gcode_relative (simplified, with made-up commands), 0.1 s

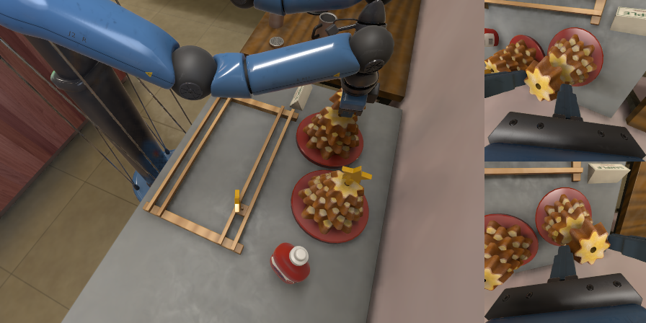R 686 18 209, 14 23 -96, 1 97 23, 0. L 694 121 209, 9 -37 -93, 15 92 -35, 0. Base. Camera 554 -456 712, -16 45 -88, 96 28 -3

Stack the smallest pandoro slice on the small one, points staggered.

T1 G91 G1 X0.3 Y0.5 Z-11.1
T2 G91 G1 X0.2 Y0.0 Z-11.1
